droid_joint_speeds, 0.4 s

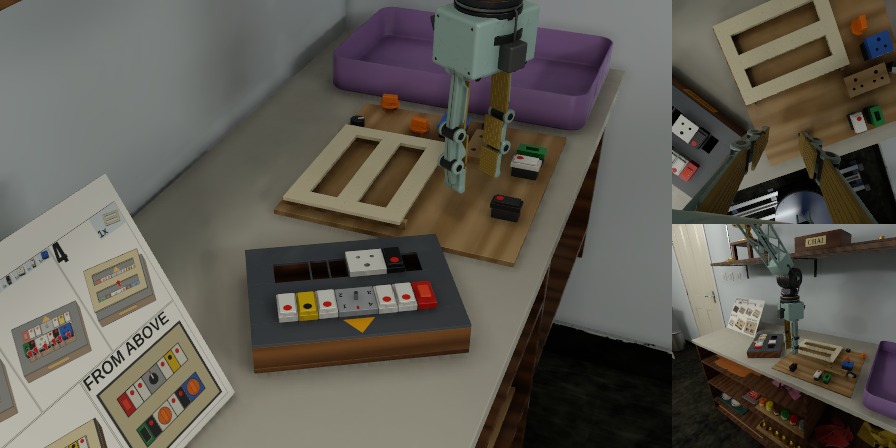R joints 10 51 88 1 41 17, 894 -155 108, 0 1 -100, -47 -88 -1, 59. Torso joints 176. Base. Camera 614 936 758, 35 -75 -56, -91 -41 -1

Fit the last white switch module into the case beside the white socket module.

[0.26, 0.01, 0.01, -0.01, -0.02, 1.05, 0.67, 0.000, 0.000, 0.000, 0.000]
